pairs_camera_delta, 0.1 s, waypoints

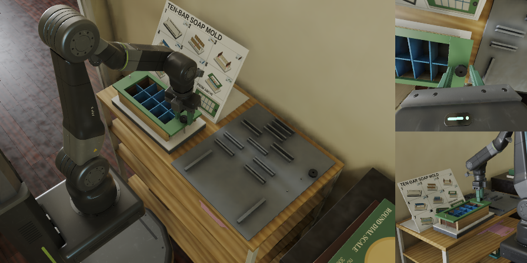R -47 -45 1311, 1 63 78, 85 41 -34, 40. Base. Camera 1824, 0 -63 -78

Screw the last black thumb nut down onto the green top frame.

position x=-1 y=+0 z=+0 rotation rx=-0.1 ry=-6.6 rz=-8.2 | base forward=+0 left=+0 turn_left=+0.0
